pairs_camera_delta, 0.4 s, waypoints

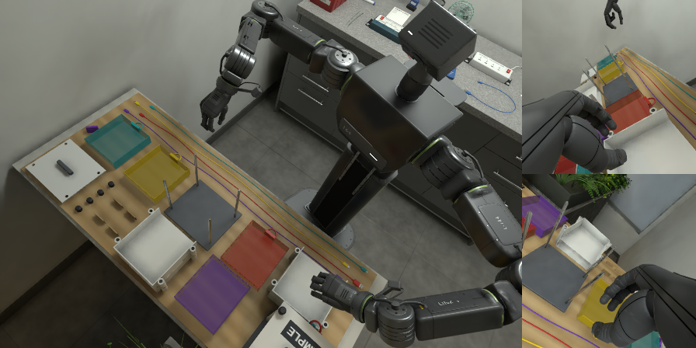R -137 -148 947, -14 50 86, -68 58 -45, 22, tips 13 22 104, 20 56 105, 5 56 105, -8 34 56, -18 33 50. L 165 282 797, -18 29 94, 82 57 -2, 26, tips 12 -20 105, 18 -58 105, 3 -59 106, -10 -59 102, -23 -61 92. Base. Camera 1010, 14 -50 -85

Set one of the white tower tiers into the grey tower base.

R: position x=+0 y=+0 z=+0 grip=-1 thumb thumb_x=+0 thumb_y=-1 thumb_z=+0 index index_x=+0 index_y=-1 index_z=+0 middle middle_x=+0 middle_y=+0 middle_z=-1 ring ring_x=+0 ring_y=+0 ring_z=+0 little little_x=+0 little_y=+0 little_z=+0 | L: position x=+49 y=+57 z=+38 rotation rx=-8.4 ry=-1.8 rz=+10.2 grip=+1 thumb thumb_x=+0 thumb_y=+0 thumb_z=+0 index index_x=+0 index_y=+0 index_z=+0 middle middle_x=+0 middle_y=+0 middle_z=+0 ring ring_x=+0 ring_y=+0 ring_z=+0 little little_x=+0 little_y=+0 little_z=+0 | base forward=+0 left=+0 turn_left=+0.0
